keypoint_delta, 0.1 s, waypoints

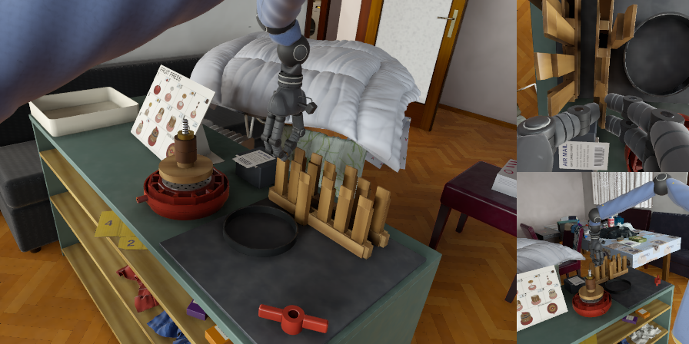R 91 430 936, 0 100 0, -76 0 -65, 2, tips 0 -14 176, 15 11 177, -15 11 177. Base. Camera 600, 3 47 88, 100 -6 0

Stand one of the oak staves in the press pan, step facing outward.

R486417505494500499505500501t500529484i500479490m500479489 B500500500
